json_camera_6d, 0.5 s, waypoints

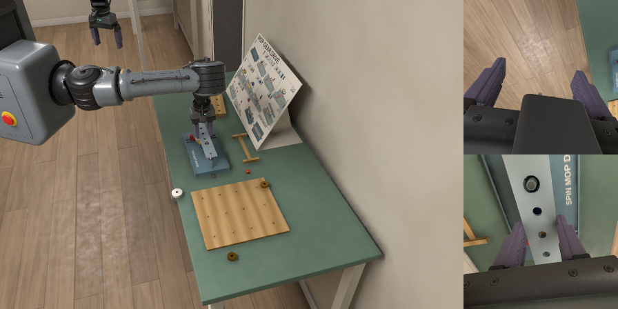R -115 -86 1586, 0 76 65, -96 19 -22, 43. L -506 -456 1599, 0 76 65, 95 20 -23, 94. Base. Camera 1067, 0 -76 -65
{"right": {"position": [-0.115, -0.086, 1.586], "rotation": [0.285, 0.621, -0.730, -0.959, 0.186, -0.216], "gripper": 0.043}, "left": {"position": [-0.506, -0.456, 1.599], "rotation": [0.308, -0.619, 0.722, 0.951, 0.201, -0.234], "gripper": 0.094}, "base": [0.000, 0.000, 0.000]}

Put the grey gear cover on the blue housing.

{"right": {"position": [-0.115, -0.076, 1.594], "rotation": [0.285, 0.621, -0.730, -0.959, 0.186, -0.216], "gripper": 0.033}, "left": {"position": [-0.506, -0.456, 1.599], "rotation": [0.308, -0.619, 0.722, 0.951, 0.201, -0.234], "gripper": 0.094}, "base": [0.000, 0.000, 0.000]}
